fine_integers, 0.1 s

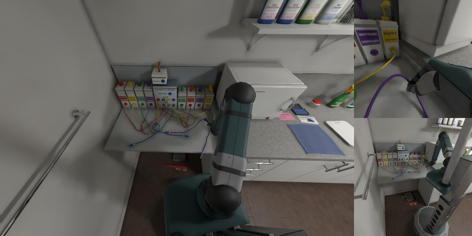R 565 -199 880, 51 28 -81, 44 -90 -3, 0, tips 14 43 124, 17 51 126, 6 45 63. Base. Head -10 49. Camera 17 160 1660, 64 -11 -76, -17 -99 0
56506,-19883,88004,-27724,-6289,-8824,0,1427,4304,12437,1704,5150,12564,617,4484,6288,0,0,0,-1695,8610

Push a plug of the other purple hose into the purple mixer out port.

56493,-19897,87999,-27735,-6282,-8835,46,1782,6965,11163,2150,2514,11253,617,4435,6318,2,0,-1,-1696,8610
